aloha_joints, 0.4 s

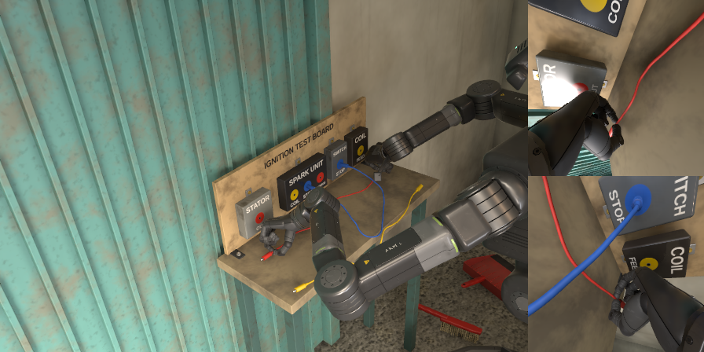R joints 92 19 -104 91 36 -89 64, 587 -118 15, 10 -55 -83, 99 11 5, 0, tips 17 38 105, 20 53 107, 6 44 69, -9 41 61, -21 40 55. L joints 50 58 -51 107 17 -84 35, 530 418 8, 0 56 -83, -100 -8 -5, 0, tips 17 -36 107, 19 -53 109, 6 -44 69, -10 -40 61, -21 -40 55. Torso joints 218. Base. Camera -371 1053 925, 70 -50 -52, -63 -77 -10
[0.867, 1.016, -0.898, 1.870, 0.298, -1.465, 0.612, 0.00, 0.017, -0.036, 0.107, 0.019, -0.053, 0.109, 0.006, -0.044, 0.069, -0.010, -0.040, 0.061, -0.021, -0.040, 0.055, 1.611, 0.328, -1.819, 1.584, 0.631, -1.549, 1.112, 0.00, 0.017, 0.038, 0.105, 0.020, 0.053, 0.107, 0.006, 0.044, 0.069, -0.009, 0.041, 0.061, -0.021, 0.040, 0.055, 0.218, 0.000, 0.000, 0.000]

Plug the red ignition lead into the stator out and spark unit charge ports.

[0.838, 1.196, -0.839, 1.982, 0.486, -1.200, 0.465, 0.01, 0.018, -0.043, 0.103, 0.020, -0.047, 0.105, 0.006, -0.044, 0.064, -0.010, -0.041, 0.058, -0.021, -0.040, 0.052, 1.683, 0.423, -1.779, 1.768, 0.630, -1.407, 0.990, 0.00, 0.018, 0.042, 0.104, 0.020, 0.049, 0.105, 0.006, 0.044, 0.064, -0.010, 0.041, 0.058, -0.021, 0.040, 0.052, 0.217, 0.000, 0.000, 0.000]
